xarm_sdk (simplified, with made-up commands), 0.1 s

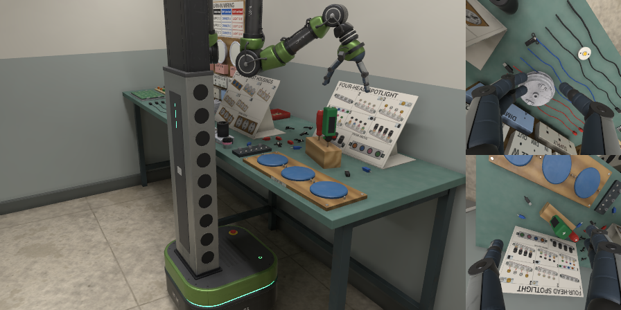R 279 -478 1129, 4 14 -99, -46 88 10, 126, tips 0 -75 146, 12 74 147, -12 74 147. L 199 599 989, 1 -1 -100, -63 78 -1, 50, tips 0 34 146, 12 -33 147, -12 -33 146. Base. Camera -744 -1515 1380, 45 83 -34, 87 -48 -2
right.set_servo_cartesian([279.3, -478.0, 1128.7, 174.1, 5.7, -153.3])
right.set_gripper_position(850)
right.move_thumb(0.0, -74.9, 145.6)
right.move_index(11.5, 73.7, 146.7)
right.move_middle(-11.5, 73.7, 146.7)
left.set_servo_cartesian([198.7, 599.0, 989.1, -179.3, 0.2, -141.2])
left.set_gripper_position(337)
left.move_thumb(0.0, 34.2, 145.5)
left.move_index(11.5, -33.0, 146.5)
left.move_middle(-11.5, -32.9, 146.5)
base.move(0.0, 0.0, 0.0)

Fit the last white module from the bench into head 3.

right.set_servo_cartesian([279.2, -478.1, 1128.7, 174.1, 5.6, -153.3])
right.move_thumb(0.0, -74.8, 145.6)
right.move_index(11.5, 73.6, 146.8)
right.move_middle(-11.5, 73.6, 146.8)
left.set_servo_cartesian([161.5, 653.9, 954.6, -179.9, 0.1, -131.2])
left.set_gripper_position(336)
left.move_thumb(0.0, 34.6, 146.1)
left.move_index(11.5, -33.1, 147.1)
left.move_middle(-11.5, -33.0, 147.0)
base.move(-0.2, 0.1, 0.0)
